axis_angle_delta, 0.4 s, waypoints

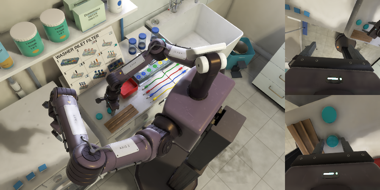R 486 79 19, 7 16 -98, 93 -37 0, 57. L 438 369 326, 0 0 -100, 0 -100 0, 110. Base. Camera -34 510 1320, 28 -43 -86, -79 -61 5

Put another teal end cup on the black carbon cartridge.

right position: 0.0 0.1 -0.4; rotation: 0.60 -0.75 -0.29 0.1; gripper: 3.0
left position: 0.0 0.0 0.0; rotation: 0.79 0.62 0.04 0.1
base: 0.0 0.0 0.0
